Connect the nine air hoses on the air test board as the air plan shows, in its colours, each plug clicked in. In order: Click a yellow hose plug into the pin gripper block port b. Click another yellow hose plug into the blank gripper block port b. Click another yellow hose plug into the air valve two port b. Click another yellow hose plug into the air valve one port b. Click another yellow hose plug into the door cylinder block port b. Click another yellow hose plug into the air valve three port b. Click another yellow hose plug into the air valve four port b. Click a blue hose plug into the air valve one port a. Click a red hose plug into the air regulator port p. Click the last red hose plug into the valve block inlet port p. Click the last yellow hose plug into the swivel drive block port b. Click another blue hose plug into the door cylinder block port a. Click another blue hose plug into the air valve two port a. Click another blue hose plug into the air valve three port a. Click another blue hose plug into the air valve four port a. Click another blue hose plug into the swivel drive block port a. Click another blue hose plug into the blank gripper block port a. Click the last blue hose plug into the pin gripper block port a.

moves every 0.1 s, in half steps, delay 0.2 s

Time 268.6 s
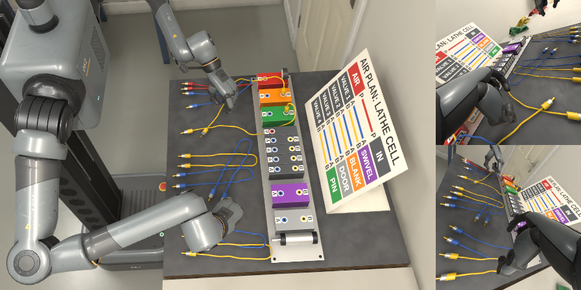C558 R495751346500600500554500584039t517509616i527584617m506544575r487540567e397705310 L491766452489597479421504561013t517475608i526433609m506457575r487459567e426698547

L465534481487486528500
L467538481491488522500
L469540485494492514500
L476536487
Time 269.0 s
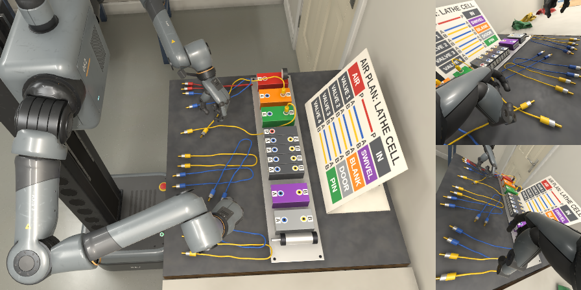C558 R495751346500600500554500584039t517509616i527584617m506544575r487540567e397705310 L482773447472590467415493552013t517475608i526433609m506457575r487459567e424703545

L484530491
L492518494
hold
L500500500498500500500
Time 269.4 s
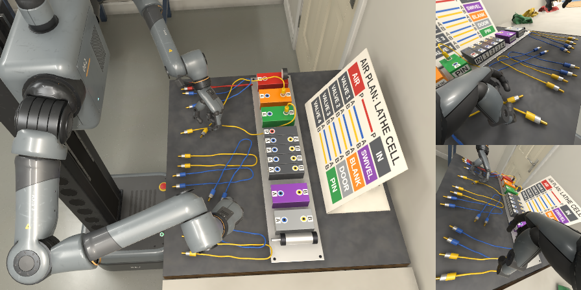C558 R495751346500600500554500584039t517509616i527584617m506544575r487540567e397705310 L478780444469588465414490550013t517475608i526433609m506457575r487459567e422708543

hold
hold
hold
L502504500
